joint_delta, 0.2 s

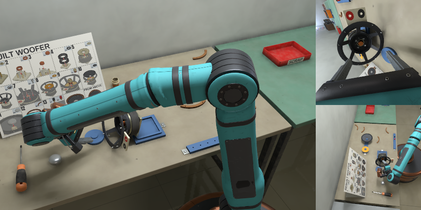R joints -72 9 109 -41 103 48, 360 453 106, 44 -71 -54, -25 48 -84, 101. Camera -450 467 901, 72 -21 -66, -25 -97 3

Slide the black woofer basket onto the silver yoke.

R509523538438573530500
